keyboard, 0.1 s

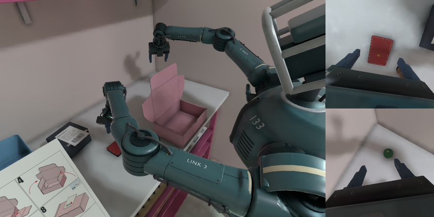R -36 383 1028, -9 87 49, 99 1 16, 80. L -194 518 531, -6 100 -7, -82 -1 58, 108. Base. Camera 1359, -1 58 81, 100 2 0

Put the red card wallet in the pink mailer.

L> f3
